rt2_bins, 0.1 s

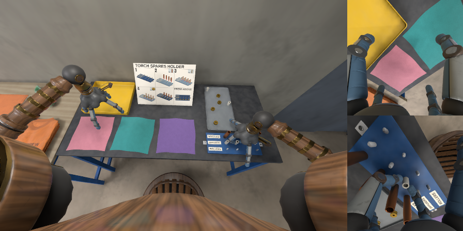R 407 -391 42, 0 0 -100, -13 99 0, 25, tips 0 -22 178, 145 0 158, 0 22 179, -146 0 158. L 528 441 168, 0 0 -100, 0 -100 0, 195, tips 0 110 179, 110 0 179, 0 -110 179, -110 0 179. Base. Camera 102 2 848, 51 2 -86, 3 -100 0

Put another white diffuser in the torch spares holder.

0 128 128 135 128 128 128 208 128 127 128 128 128 128 128 129 128 128 128 128 128 128 128 128 128 128 0 128 128 128 128 128 128 128 128 128 128 128 128 128 128 128
